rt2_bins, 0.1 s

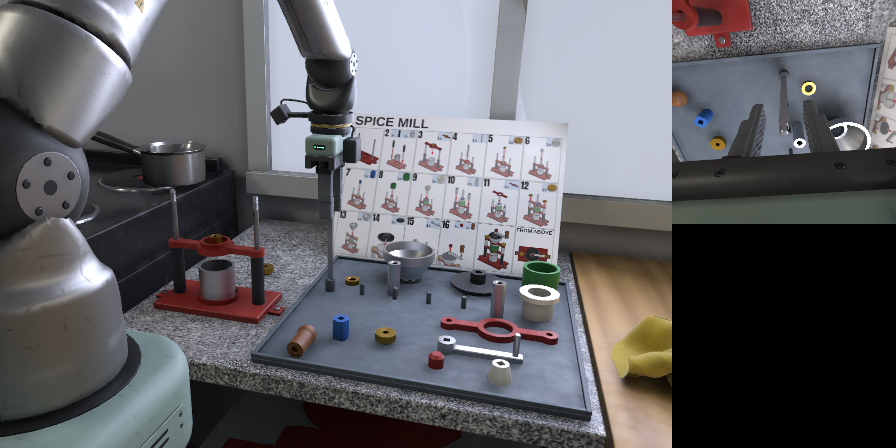R 580 -82 153, 0 0 -100, 100 0 0, 36. Camera -289 -352 414, 91 27 -30, 29 -96 1

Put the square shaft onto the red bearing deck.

0 128 128 128 128 128 128 171
